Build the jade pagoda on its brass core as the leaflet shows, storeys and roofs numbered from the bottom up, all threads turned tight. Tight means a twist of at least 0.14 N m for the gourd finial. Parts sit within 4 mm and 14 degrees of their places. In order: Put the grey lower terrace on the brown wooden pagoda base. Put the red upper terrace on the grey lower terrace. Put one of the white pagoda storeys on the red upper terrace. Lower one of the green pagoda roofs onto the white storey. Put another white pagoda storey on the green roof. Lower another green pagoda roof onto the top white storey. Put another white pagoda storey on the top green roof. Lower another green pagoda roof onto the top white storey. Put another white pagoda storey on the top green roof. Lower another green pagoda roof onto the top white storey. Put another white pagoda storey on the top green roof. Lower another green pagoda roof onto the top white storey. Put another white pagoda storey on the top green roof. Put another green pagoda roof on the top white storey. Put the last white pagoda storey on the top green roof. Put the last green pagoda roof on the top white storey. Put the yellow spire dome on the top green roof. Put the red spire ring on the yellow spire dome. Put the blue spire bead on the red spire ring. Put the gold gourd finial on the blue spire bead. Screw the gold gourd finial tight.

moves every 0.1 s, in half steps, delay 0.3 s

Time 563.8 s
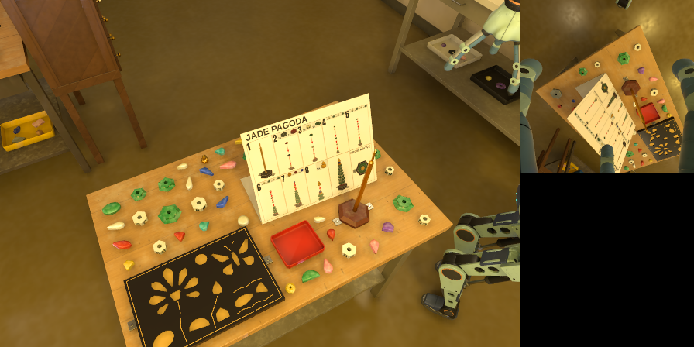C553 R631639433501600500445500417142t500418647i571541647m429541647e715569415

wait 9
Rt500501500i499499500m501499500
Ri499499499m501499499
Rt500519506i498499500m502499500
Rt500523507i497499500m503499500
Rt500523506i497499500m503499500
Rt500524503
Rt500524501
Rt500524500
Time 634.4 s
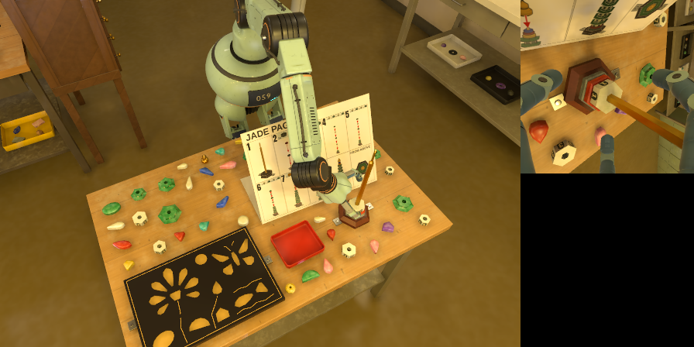C553 R562732407553580527584455471105t500439646i553530647m448530646e513632460

R380484457494502516500
R379492464494502516500
R375498468492502517500
R374502477492502517500
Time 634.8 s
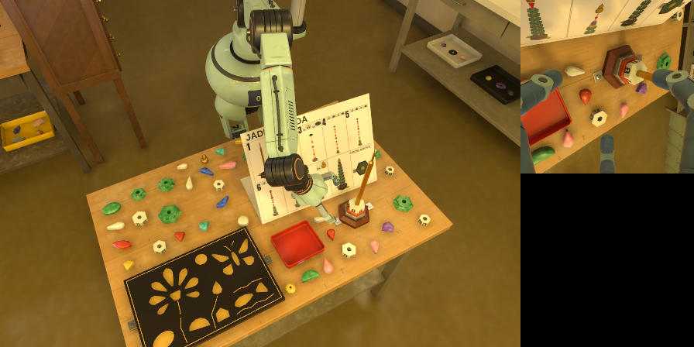C553 R541724397547585523587460472105t500439646i553530647m448530646e504630459

R373506484492502517500
R371508490491502518500
R370510497491502519500
R372514505491502519500
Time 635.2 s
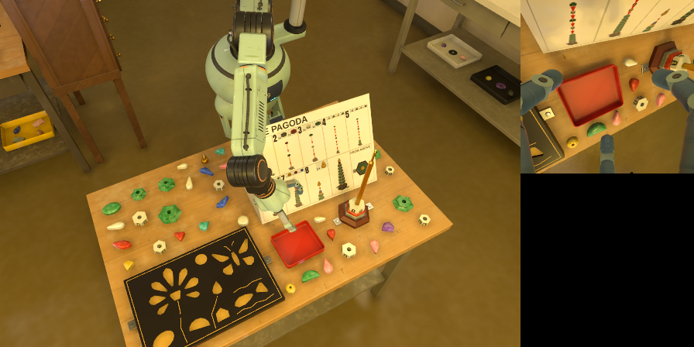C553 R513723389537591518591469472105t500439646i553530647m448530646e493631458

R373516511491502519500
R376518519492502517500
R374520524492502517500
R377524529493502519500
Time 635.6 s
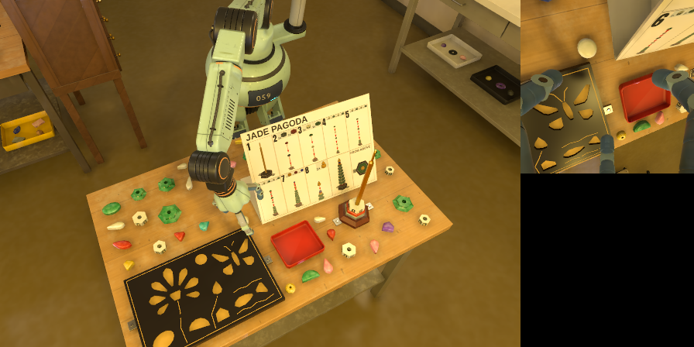C553 R485726388525596512594479472105t500439646i553530647m448530646e483629459

R379526535493502519500
R385528538494502516500
R391532540493502514500
R409534536494502511500
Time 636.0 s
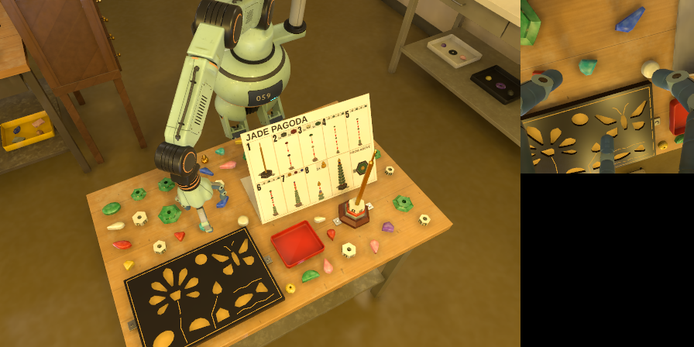C553 R457730393513599506595489472105t500439646i553530647m448530646e472626462

R430534529496500511500
R452528516499500507500
R470522507500502504500
R486512502
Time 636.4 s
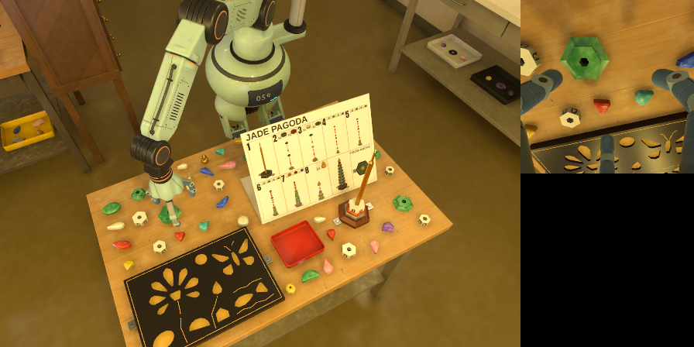C553 R434737401504600501596497471105t500439646i553530647m448530646e463625465

hold
hold
hold
R504508505t500511500i490494500m511494500
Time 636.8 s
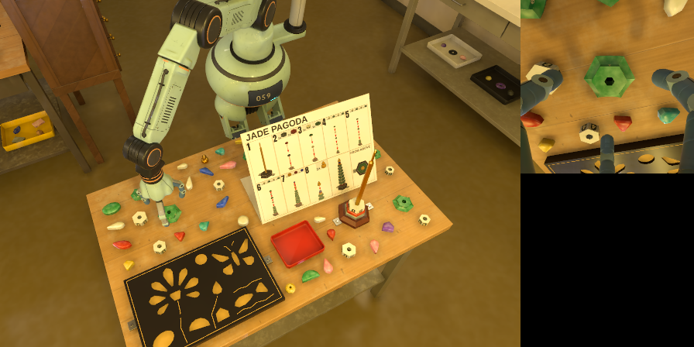C553 R426742403501600500596500471105t500439646i553530647m448530646e459628465

R506516508500498500500
R503518507t500510500i490494500m511494500
R503518505t500505500i490494497m510494496
R502518504t500504500i490494493m510494492
R501518502t500505500i490494490m508495492
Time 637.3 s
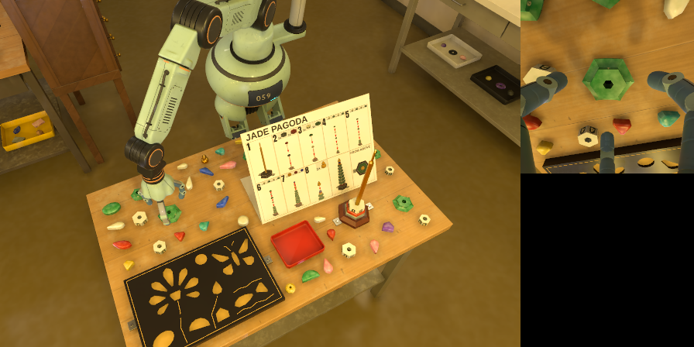C553 R427744404500600500596500471089t500447646i546526647m455526647e460628465

R500518500t500511493i495497494m505497494
R501518502t500512490i496498495m503498496
R501518502t500508496i497498498m504498498
R500516500t500502503i493496496m507496496
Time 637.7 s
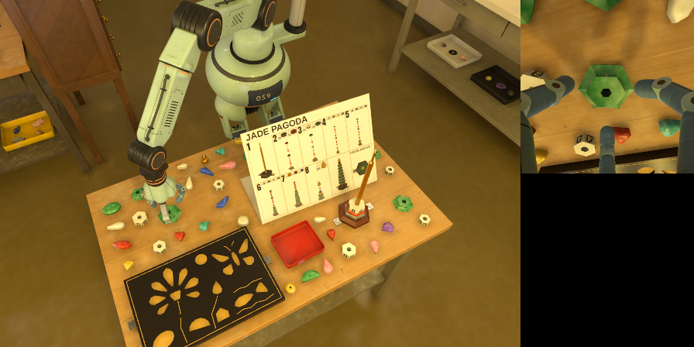C553 R427747405500600500596500471066t500453646i534519641m467519640e459630464

R500514500t500499501i500500499m500500499
R500512500t500502496i500501500m499501500
R500512500t500502496i498499499m501499499
R500512500t500500498i501501500m498501500
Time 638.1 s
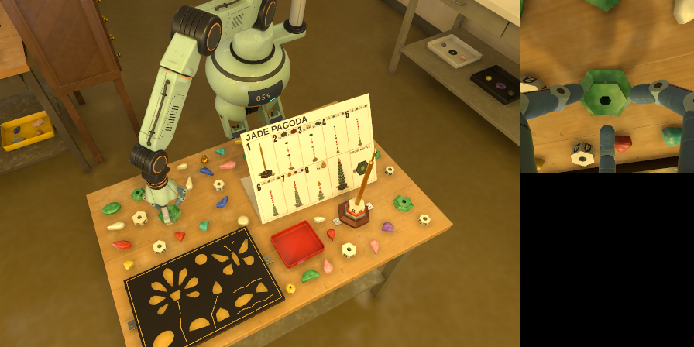C553 R427751405500600500596500471052t500464641i529516636m472516636e459632463

R500510500t500500499i500500499m500500499
R500506500t500500498i503501501m498501501
R500506500t500501498
R500506500
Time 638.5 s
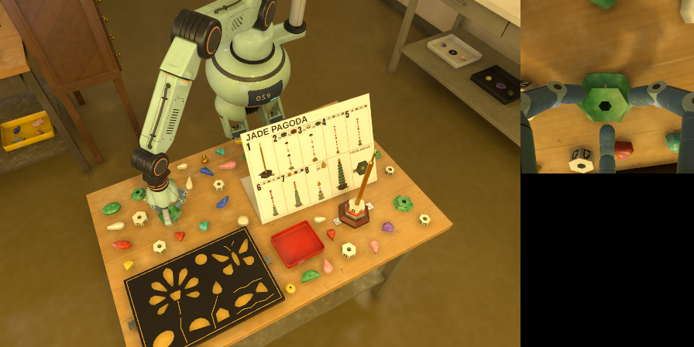C553 R427754405500600500596500471049t500465638i527516635m473516635e459634463

R500504500t500500499
hold
hold
Rt500505497i496498497m504498497
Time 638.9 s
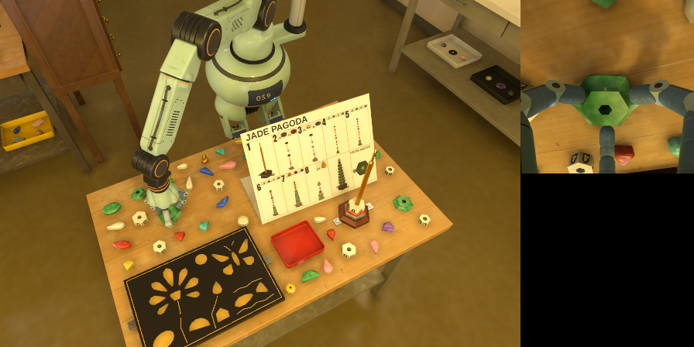C553 R427755405500600500596500471052t500466636i530517636m471517636e459635463

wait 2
Rt500497501i497499499m503499499
Ri495497500m505497500
hold
Ri498499500m500500499
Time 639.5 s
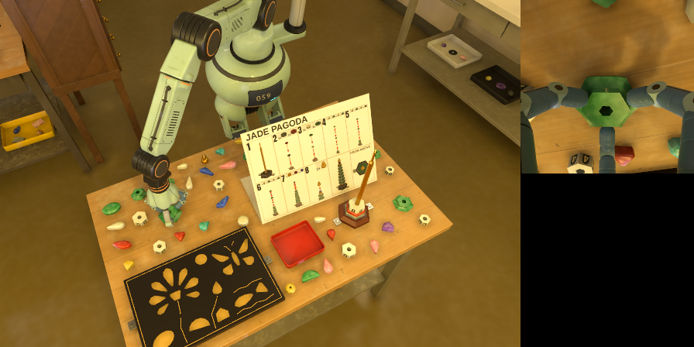C553 R427756405500600500596500471044t500470633i526515633m474515633e459635463

Rt500503498i497499498m502499498
Rt500506497i495498496m505497496
Rt500507497i493496495m508496496
hold
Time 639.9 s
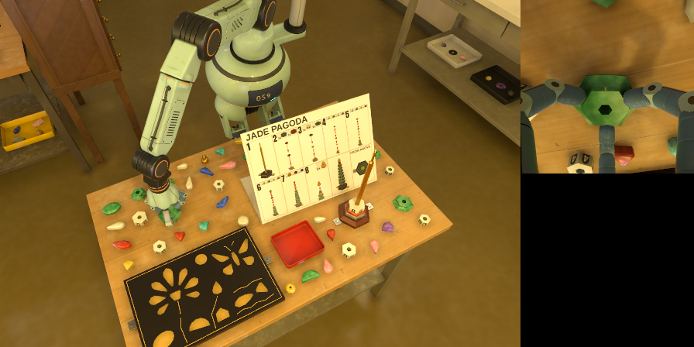C553 R427755405500600500596500471043t500466634i524513633m476513633e459635463

Rt500505498i493497497
R500496500i494497498
R500488500m507496497
R500478500
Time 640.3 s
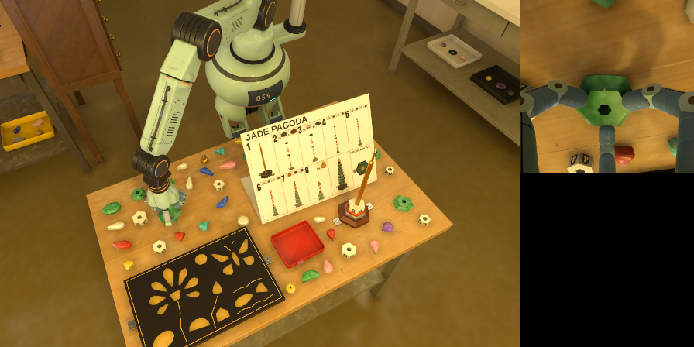C553 R427756405500600500596500471039t500469633i522512631m477513632e459635463

R500466500
R504448500500504500500
R515432499500508500500
R537420498500514500500
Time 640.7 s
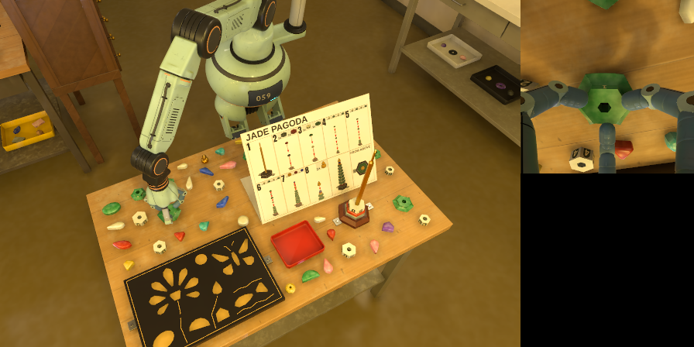C553 R427752405500600500596500471038t500470633i522512632m478513632e459634463

R563412497500520500500
R582410497500526500500
R595416495502528499500
R603424493502530499500
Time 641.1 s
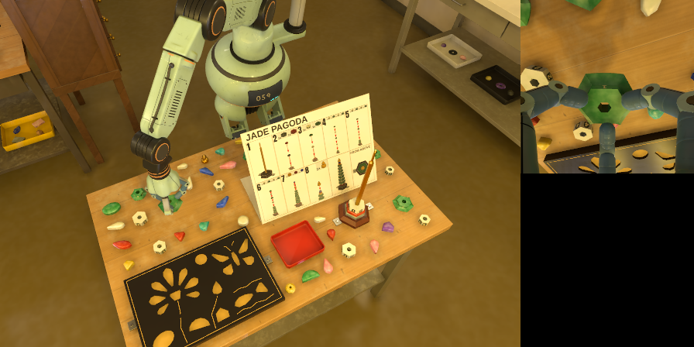C553 R433737405500600500593500464038t500470633i522512632m478513632e463623466

R608430494501532497500
R612432494501532497500
R612436494500532500500
R616438494500534500500
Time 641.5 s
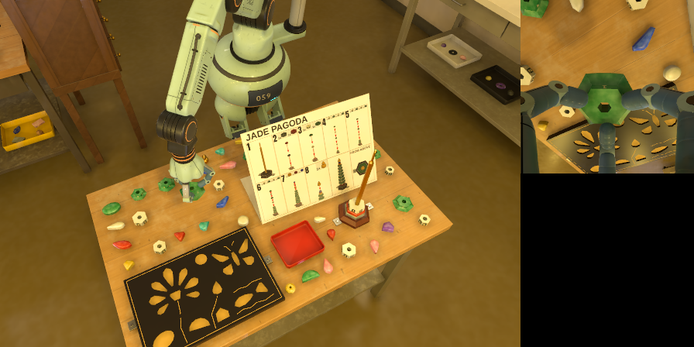C553 R454719404499600500583500444038t500470633i522512632m478513632e476608471

R617440496501536497500
R617442496501536497500
R616444494501534497500
R618444493501534497500
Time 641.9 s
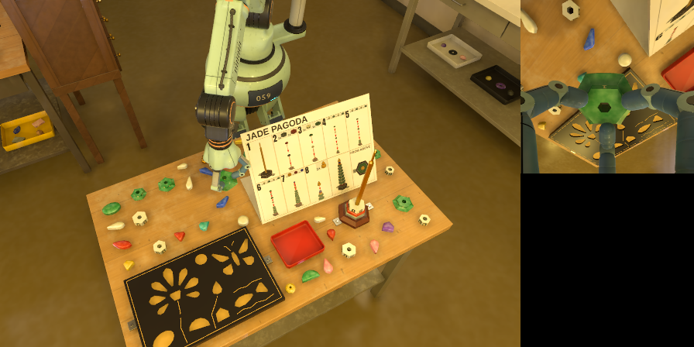C553 R478705403499600500566500425038t500470633i522512632m478513632e488599477

R617448496501534497500
R620448497499534498500
R620450497499534498500
R620452497501534497500
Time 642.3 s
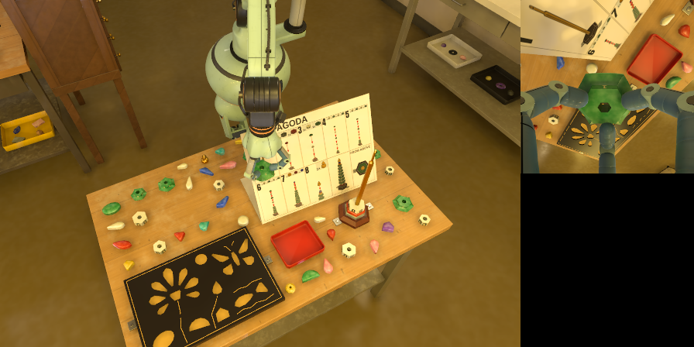C553 R501695402500600500547500412038t500470633i522512632m478513632e499595481

R620456497502532499500
R620458497502530499500
R616460498499526498500
R606468501499522498500
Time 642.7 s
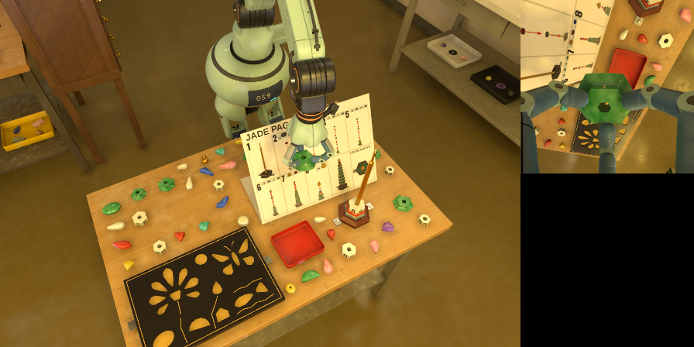C553 R530682401500600500520500402038t500470633i522512632m478513632e509595483

R589478502499518498500
R570488503499514498500
R546496503501508497500
R528498502502504499500
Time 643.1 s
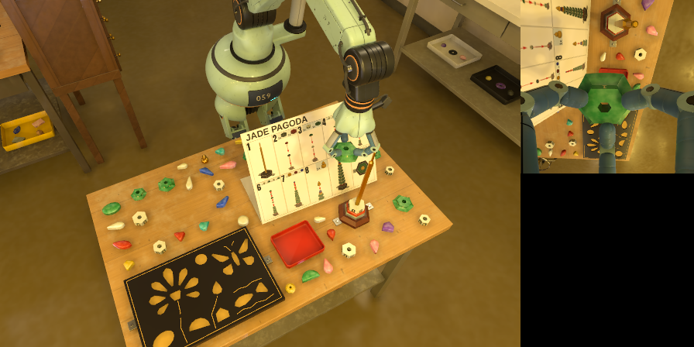C553 R554675401499600500501500400038t500470633i522512632m478513632e519600481

R512500501500502500500
hold
hold
hold
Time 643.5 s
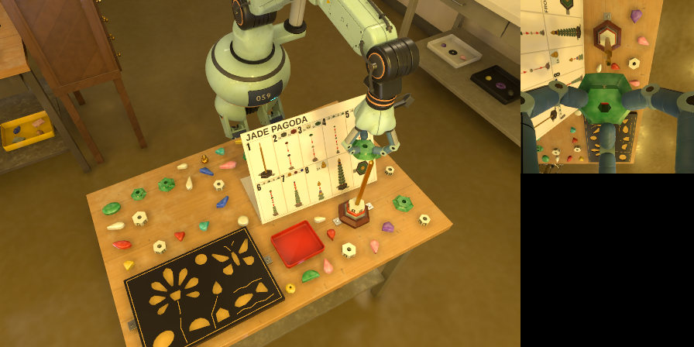C553 R563674402500600500495500400038t500470633i522512632m478513632e525605479

R511500504502500499500
R522502509504500498500
R530504512504500500500
R533506513504500500500
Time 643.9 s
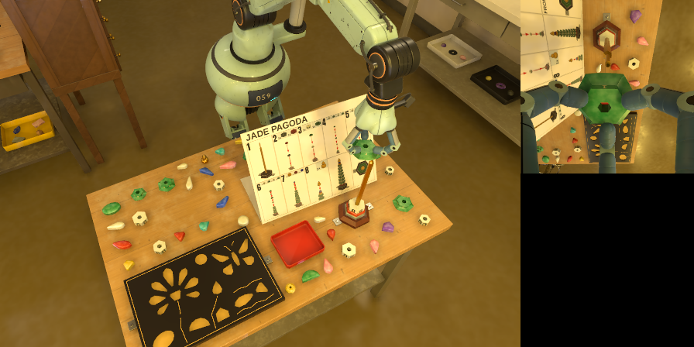C553 R564674402500600500495500400038t500470633i522512632m478513632e525605480

R527508510504500498500
R516510506504500498500
R507514501
R503518501
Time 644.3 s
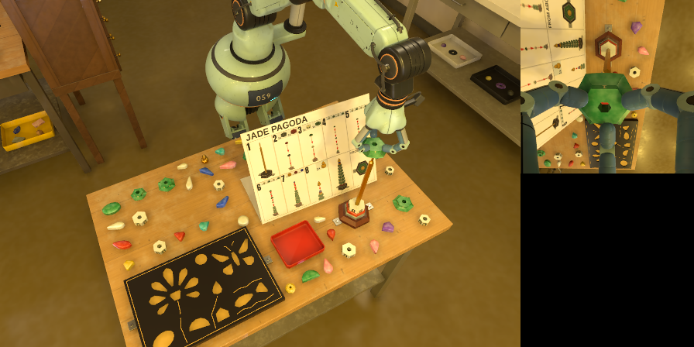C553 R569674404500600503495503400038t500470633i522512632m478513632e528607479

R500522500
R500528500
R500534500
R500536500
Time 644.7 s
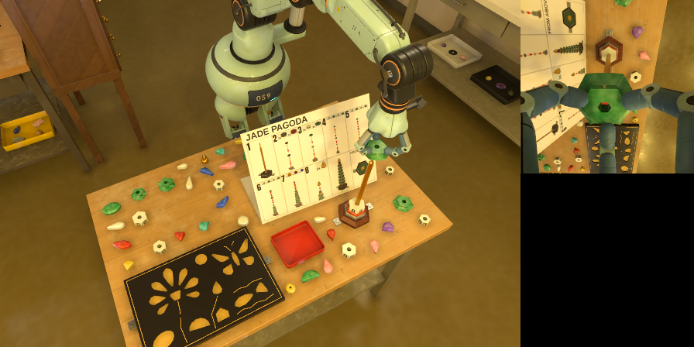C553 R572678405501600505495505400038t500470633i522512632m478513632e529609478

R500532500
R500526500
R500518500
R500512500
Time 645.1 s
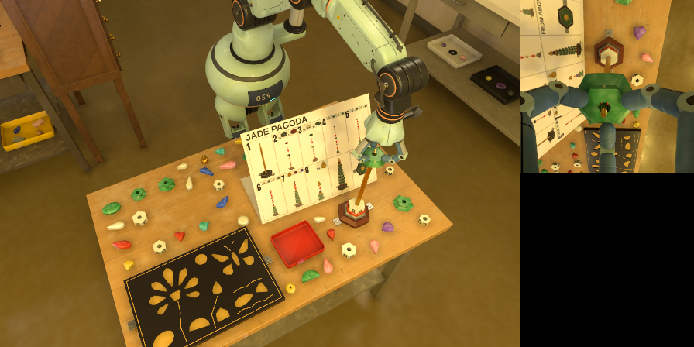C553 R572686405501600505495505400038t500470633i522512632m478513632e529610478

R500506500
hold
hold
R500498500t500502499i497499498m503498498
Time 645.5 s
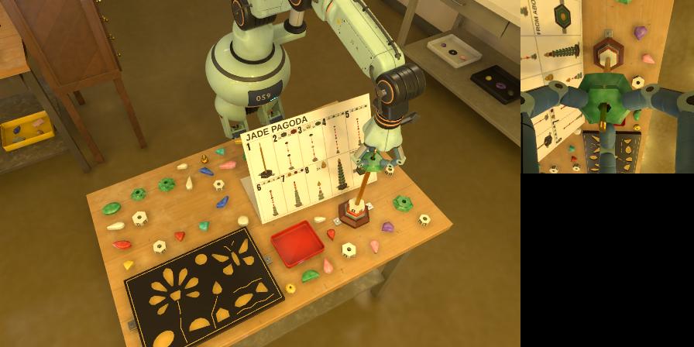C553 R572689405501600505495505400038t500470633i522512632m478513632e529611477

R500496500t500501500i499500500m501500500
R500488500t500498503i502501500m498501500
R501482502498502501500t500496506i504502500m496502500
R503484507488512503500t500489512i512507510m488507510
R506494513479522508500t500480511i521512514m480512514
R508500516476526509500t500484507
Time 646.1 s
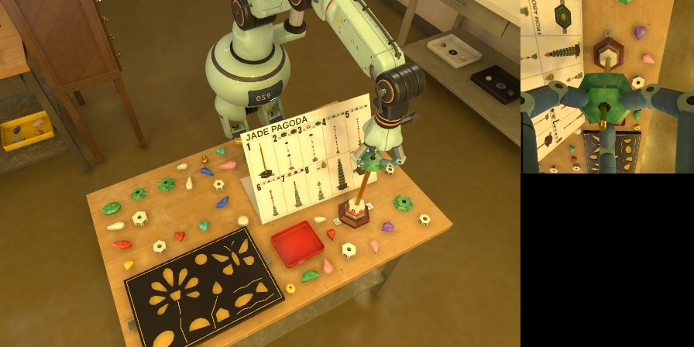C553 R572688405501600505495505400038t500470633i522512632m478513632e529610477

R508504516473528508500i512507506m488507506
R508506516473526508500t500497501
R507508514473526508500t500499500
R507508514473528508500
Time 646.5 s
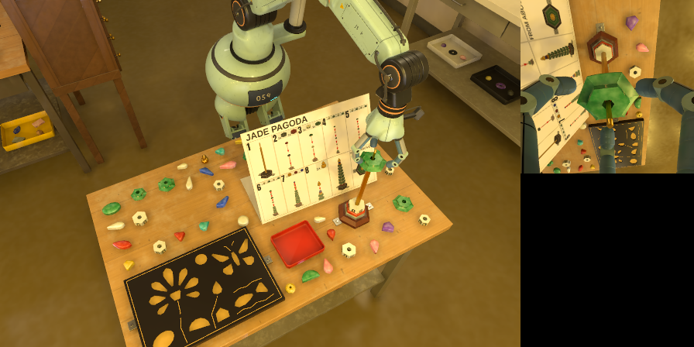C553 R573687407496600492482491402077t500452646i540523645m461523644e530603484

R506508513476528509500
R507506506476526509500
R507510501475524507500
R504520500485516505500
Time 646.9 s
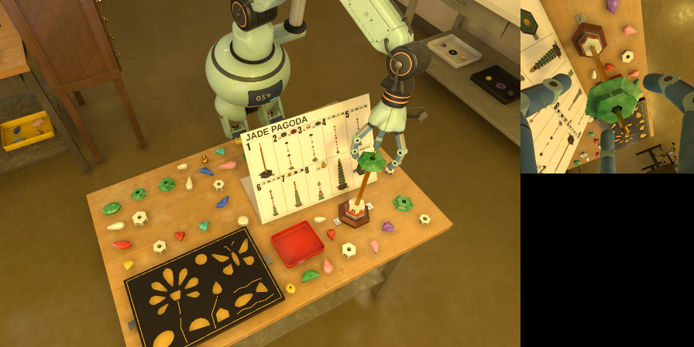C553 R574688410486596474464470412086t500449647i545525646m456526646e532598491

R502528499495506503500
R499530498
R500524500
R500512500
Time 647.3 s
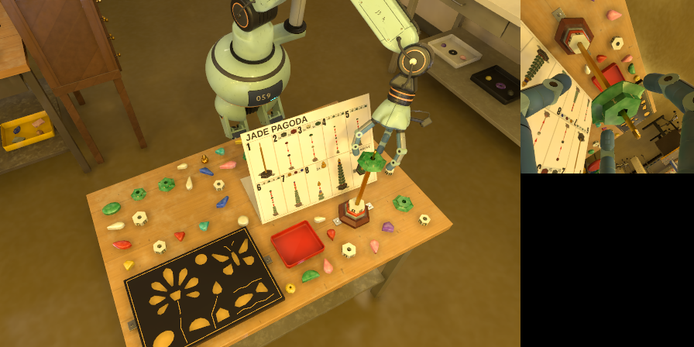C553 R575691411476589462452455425086t500449647i545525646m456526646e536599493

R500504500
hold
hold
Rt500506500i494497500m505497500
